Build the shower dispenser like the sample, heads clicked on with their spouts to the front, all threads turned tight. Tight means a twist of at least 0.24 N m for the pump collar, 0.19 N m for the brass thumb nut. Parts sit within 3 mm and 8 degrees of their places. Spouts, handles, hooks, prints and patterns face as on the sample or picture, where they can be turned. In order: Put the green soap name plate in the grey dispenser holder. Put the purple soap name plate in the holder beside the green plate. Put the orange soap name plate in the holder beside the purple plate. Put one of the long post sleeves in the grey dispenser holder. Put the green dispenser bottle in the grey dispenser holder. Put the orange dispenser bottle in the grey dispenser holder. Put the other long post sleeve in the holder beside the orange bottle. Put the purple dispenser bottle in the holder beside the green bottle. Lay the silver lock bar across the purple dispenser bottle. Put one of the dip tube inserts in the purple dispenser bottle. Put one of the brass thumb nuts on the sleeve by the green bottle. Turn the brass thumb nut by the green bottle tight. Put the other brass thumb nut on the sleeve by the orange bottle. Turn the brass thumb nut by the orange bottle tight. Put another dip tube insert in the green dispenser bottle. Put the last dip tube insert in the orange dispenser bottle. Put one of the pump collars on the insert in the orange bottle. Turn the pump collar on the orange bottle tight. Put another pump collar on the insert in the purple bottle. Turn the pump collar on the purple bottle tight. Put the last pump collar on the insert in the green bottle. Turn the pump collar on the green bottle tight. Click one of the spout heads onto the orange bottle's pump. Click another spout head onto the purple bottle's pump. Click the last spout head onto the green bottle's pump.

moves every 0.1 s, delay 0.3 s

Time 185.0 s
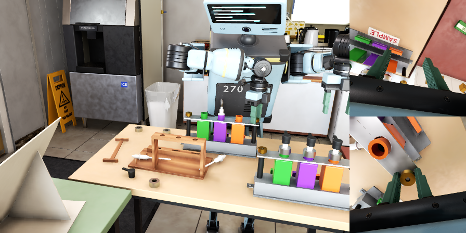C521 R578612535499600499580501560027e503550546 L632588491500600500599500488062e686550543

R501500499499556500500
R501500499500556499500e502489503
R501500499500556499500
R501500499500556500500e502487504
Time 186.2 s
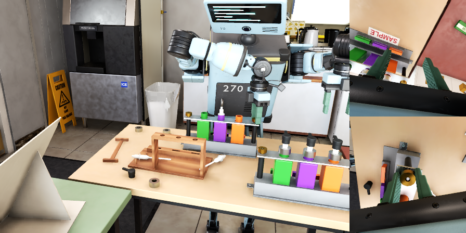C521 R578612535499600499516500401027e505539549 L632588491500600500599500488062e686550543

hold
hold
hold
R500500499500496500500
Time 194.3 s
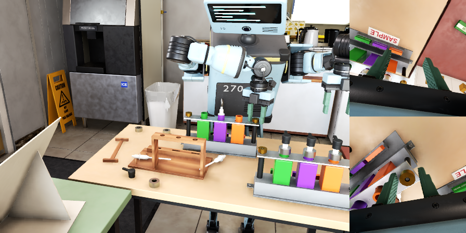C521 R578611535500600499579500438040e503543548 L632588491500600501599500488062e686550543

R470488496500485494500e463502511
R459491494499481493500e450506517
R452493493498479492500
R450495494497479492500
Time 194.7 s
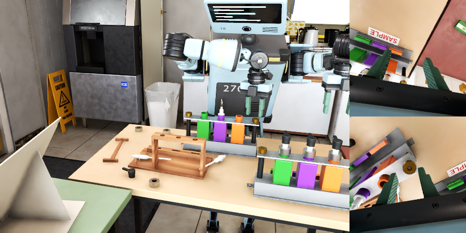C521 R573604534504600499585496448040e493542551 L632588491500600500599500488062e686550543

R449496494497479492500
R449497493496479492500
R449498493495479492500e457516536
R449498493495479492500
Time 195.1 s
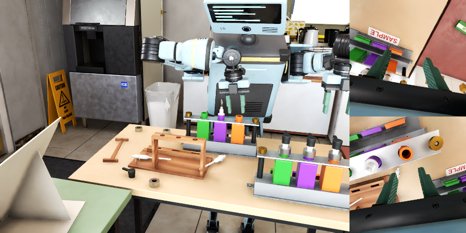C521 R553601532517599498596484477040e469549562 L632588491500600500599500488062e686550543

R448498493494480492500
R448499493493480492500
R448499492492480493500
R449499492492480493500
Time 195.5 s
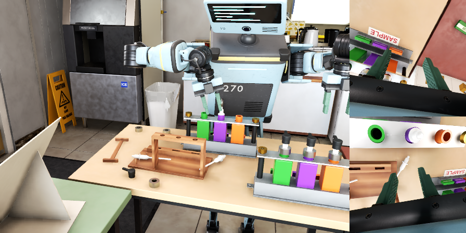C521 R530600529529596499595471508040e452557578 L632588491500600500599500488062e686550543

R449500493491480493500e485509528
R449502493490480492500e489507524
R449504493490480492500e492507518
R449507493489480492500
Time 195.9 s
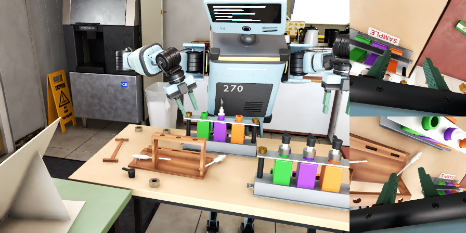C521 R508599526541591498584463539040e444563592 L632588491500600500599500488062e686550543

R450510493488480492500
R451512493486480491500
R452516493485479491500
R454521493484479491500
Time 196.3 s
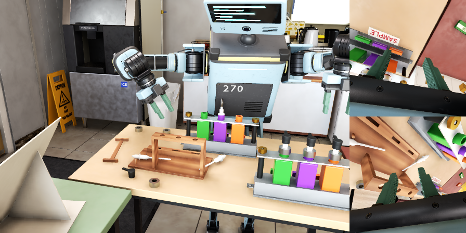C521 R486601523553585498564462567040e441567598 L632588491500600501599500488062e686550543

R458526493483480491500
R464533494483481491500
R470537496483483492500e508515480
R479538497485486493500e510515481
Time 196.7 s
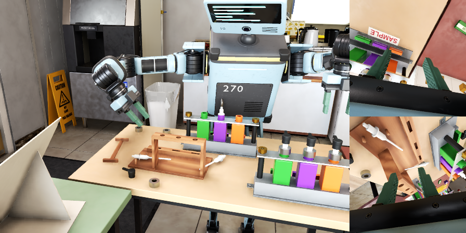C521 R465609520565576498535472590040e442572596 L632588491500600500599500488062e686550543

R487536498487489495500
R493532498490492496500
R497526499493494497500
R501517499496496498500
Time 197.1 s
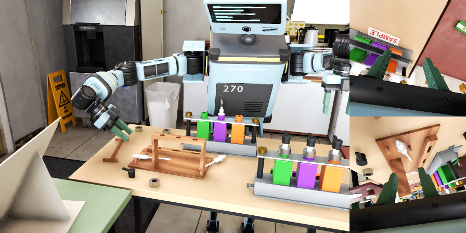C521 R454624518574567498510492599040e446580588 L632588491500600500599500488062e686549543

R503510500498498500500
R502505500
R500501500500500500500
hold
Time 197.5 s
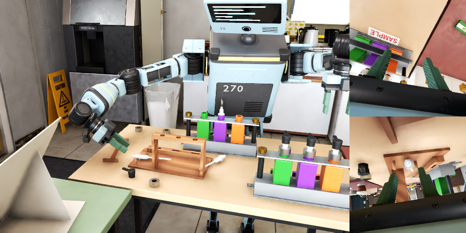C521 R453634518577563498502501600040e449584584 L632588491500600501599500488062e686550543

hold
R503502500500500500485
R507505500
R512509500
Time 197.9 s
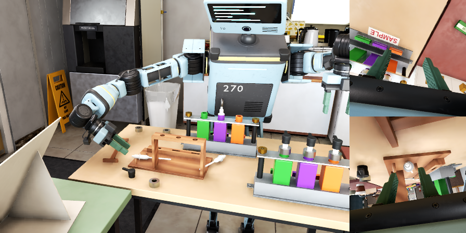C521 R453634518577564498502501600040e449585584 L632588491500600501599500488062e686550543

R515511500
R514511500
R511509500
R508507500
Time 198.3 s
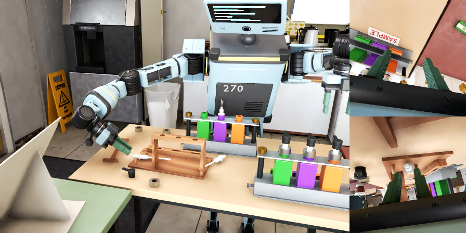C521 R457637518577564498502501600025e448586586 L632588491500600501599500488062e686550543

R506505500
R503503500500500501500
hold
hold
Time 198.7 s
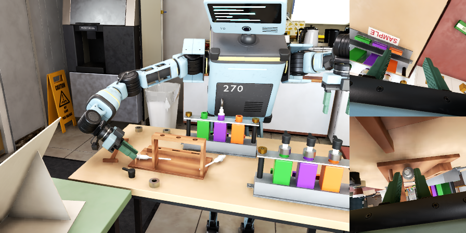C521 R461641518577564498502501600025e448587588 L632588491500600501599500488062e686550543

R500500500500500500476
hold
hold
hold
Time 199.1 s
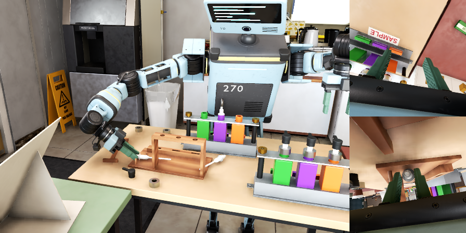C521 R462641518577564498502501600023e447587588 L632588491500600501599500488062e686550543

hold
hold
R496496500
R493491499501500500500
R493482498504501501500
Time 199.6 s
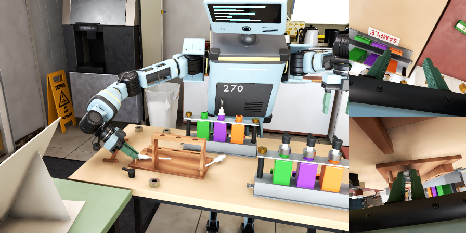C521 R462641517577564498502501600012e447587588 L632588491500600501599500488062e686550543

R496473499508503502500e498484497
R502463502514506505500
R508457505518509507500
R514454508521511508500
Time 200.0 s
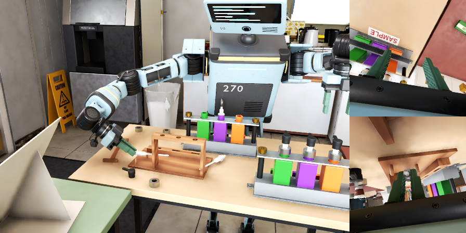C521 R459634517576565500504495600012e447583587 L632588491500600501599500488062e686550543

R519455510523512509500
R524458511524513510500
R528460513523514511500e498479503
R531463515523514512500
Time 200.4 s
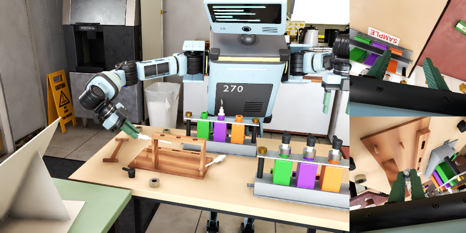C521 R465615520568573510521467592012e444574590 L632588491500600501599500488062e686550543

R534465515522515513500
R536469515521515514500
R537470516521515514500
R538472517520516515500
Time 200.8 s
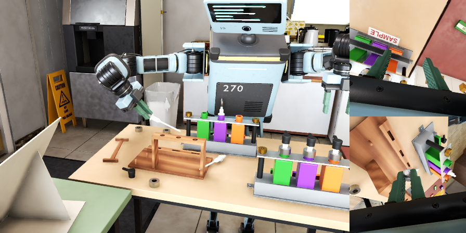C521 R478599527557579522547446570012e444566591 L632588491500600501599500488062e686549543

R539473517519516516500e508480489 Le500501500
R540473518518516516500
R540474518517517517500
R540476517516517518500
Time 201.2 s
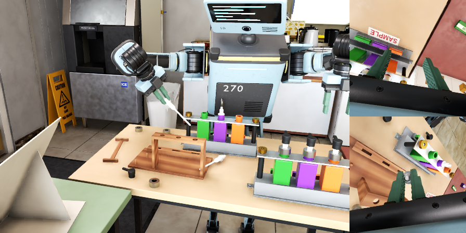C521 R494587534545583534573444539013e447559587 L632588491500600501599500488062e686550543

R540477517515517519500
R539479516514517520500e521473482
R536482515513516520500e522473484
R531486514511514518500e521477486
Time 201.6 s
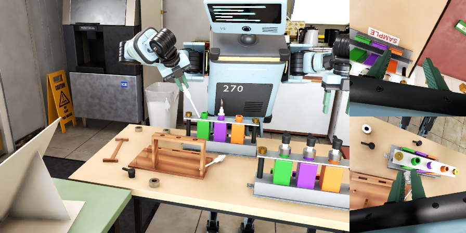C521 R512576542532584544592462507013e453550579 L632588491500600501599500488062e686550543

R525492512509512516500
R518498508507511513500
R512505505505509510500
R506507502503505506500
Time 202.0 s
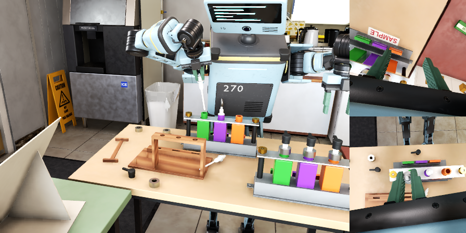C521 R525570548519583552598489482013e463539573 L632588491500600501599500488062e686550543

R502508501
hold
hold
hold
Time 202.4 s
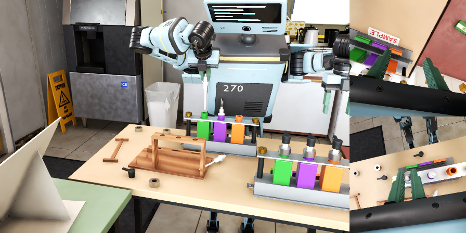C521 R529573549515582555597500474013e465538570 L632588491500600501599500488062e686550543

R499502500498500500500
R499505500496500500500
R499509500
R500513500
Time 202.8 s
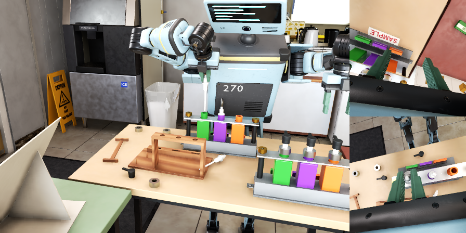C521 R529573549515583554597500474013e465539571 L632588491500600501599500488062e686550543

R500518500
R500523500
R500528500e497508499
R500530500
